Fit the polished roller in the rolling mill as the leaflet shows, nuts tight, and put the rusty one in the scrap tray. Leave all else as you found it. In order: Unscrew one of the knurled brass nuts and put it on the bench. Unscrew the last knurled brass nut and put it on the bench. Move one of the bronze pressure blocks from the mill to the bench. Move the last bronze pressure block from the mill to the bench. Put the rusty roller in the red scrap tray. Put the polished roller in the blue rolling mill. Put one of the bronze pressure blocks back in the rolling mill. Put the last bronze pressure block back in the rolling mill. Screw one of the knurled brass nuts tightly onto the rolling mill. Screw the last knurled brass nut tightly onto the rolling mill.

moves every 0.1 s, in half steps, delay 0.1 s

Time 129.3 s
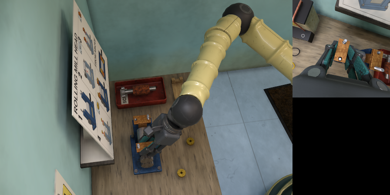C557 R492741363450586493488501599030e576707472

hold
hold
R502498499
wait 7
R502498499500500500515
R502498499500500500513
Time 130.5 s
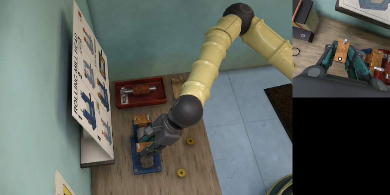C557 R492741363450586493488501599030e576707472

hold
hold
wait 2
R504492500
R510484501
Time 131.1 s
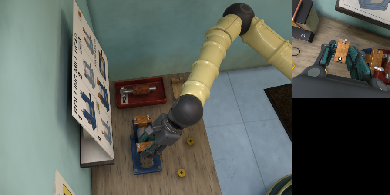C557 R492741363450586493488501599044e576707472

R519470501
R526458501
R529450502
R531450501499502498503
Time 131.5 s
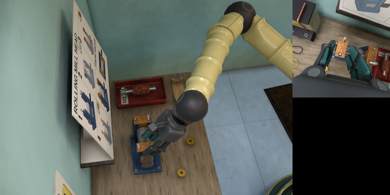C557 R496735363450586493488501599044e578706473

R530458497497512495500
R532466491492522491500
R532482484484538484500
R533498481478554480500e486484478
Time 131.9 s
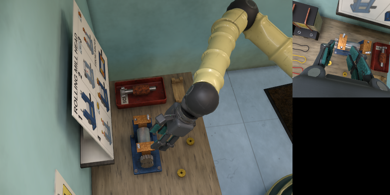C557 R502726363452588494497505600047e579702473

R532512480478560478500
R529522479478562478500
R529534482481562479500
R528548484484562479500
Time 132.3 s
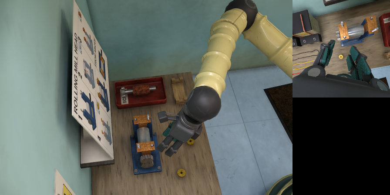C557 R509728359465594498541518589047e576699468

R525564488487564480500e484510488
R525576491488566479500
R523584492490566478500
R523586492493564479500
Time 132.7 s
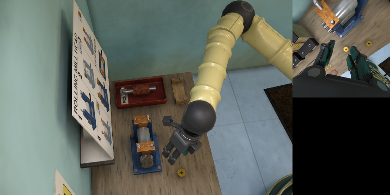C557 R515742356480598501581516557047e573700466

R522586494493564479500
R520580495492560482500e491526500
R516560496492546486500
R511538496495530491500
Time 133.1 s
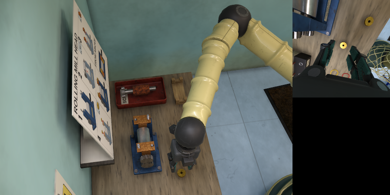C557 R520761355496600501599504512047e570703465

R505516497498514497500
hold
R502500499
R502500499500500500500
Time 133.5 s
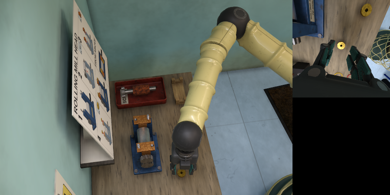C557 R521766354500600499600500498047e570705465

hold
R500512500
R500530500
R500548500
R502556499
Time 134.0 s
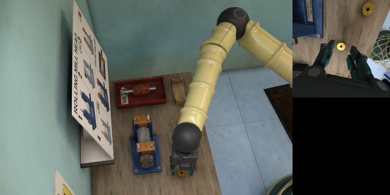C557 R521769355500600499600500498047e570706465

R502544499
R500526500e497514502
hold
R502502499
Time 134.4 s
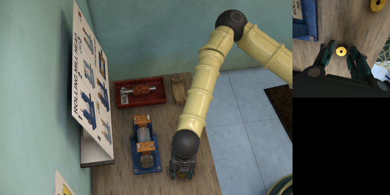C557 R521779355500600500600500498047e569709465

hold
R501498497500500500469
hold
R500500500
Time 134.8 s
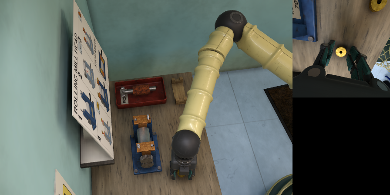C557 R521779355500600499600500498046e569709465

hold
hold
hold
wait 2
R500480500500498500500
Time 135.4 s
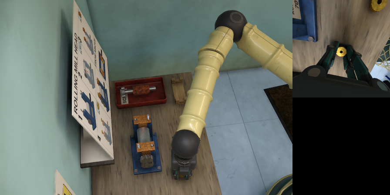C557 R521779355500600499600500498025e569709465

R497456499500492500500
R493430499500478500500
R489412501500462500500e504478495
R486404503500450500500e503478494
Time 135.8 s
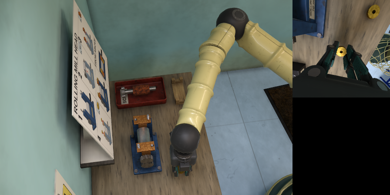C557 R520768355500600499599500510025e570706465

R483404503500444500500e501474490
R482404501501444502500e499474487
R483404503501444502500e497478486
R480410505500444500500
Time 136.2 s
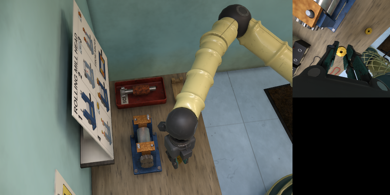C557 R516747355500600499587500550025e570701463

R475416505502442499500
R468428504503442501500
R462442505501444502500
R450462510500444500500
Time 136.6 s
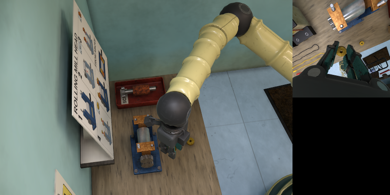C557 R510729357501600499557500582025e569696460

R442474512500442500500e484500479
R435484511499442503500e481506479
R433490512499444503500
R438496512501448502500
